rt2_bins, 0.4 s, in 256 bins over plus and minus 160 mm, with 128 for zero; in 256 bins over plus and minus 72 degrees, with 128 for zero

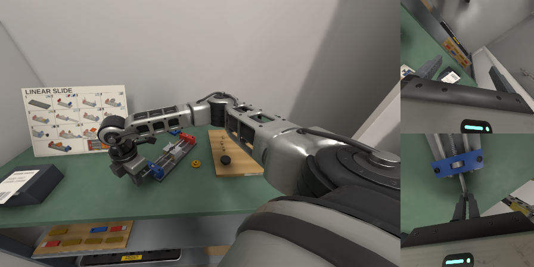R 450 -89 46, 0 1 -100, -96 -29 0, 8. L 420 262 301, 0 0 -100, 0 100 0, 110. Base. Head -43 36. Camera 104 -60 444, 59 -55 -59, -68 -73 0

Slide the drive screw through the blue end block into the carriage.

0 130 122 128 128 128 128 234 128 128 128 128 128 128 0 128 128 128 128 128
